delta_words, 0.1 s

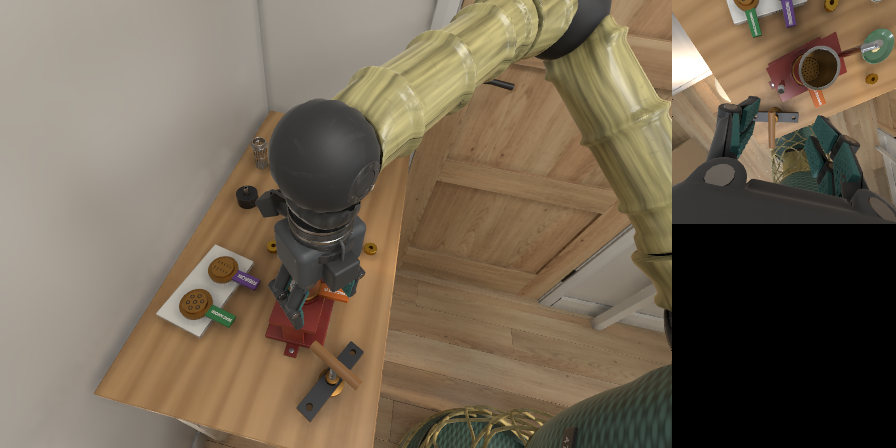R 3 403 204, 0 100 0, 82 0 57, 70. Camera 628, 5 78 62, 100 -7 0

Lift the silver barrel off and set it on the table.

R left 15 up 14 away 48 cw 8
